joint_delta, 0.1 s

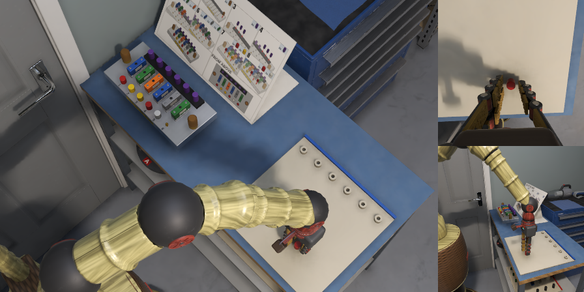R joints 16 18 33 91 0 38 -22, 569 -154 43, 0 0 -100, 10 -100 0, 30. Torso joints 250. Camera 185 -400 1658, 22 33 -92, 80 -60 -3

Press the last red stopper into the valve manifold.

R500503504500500491500500
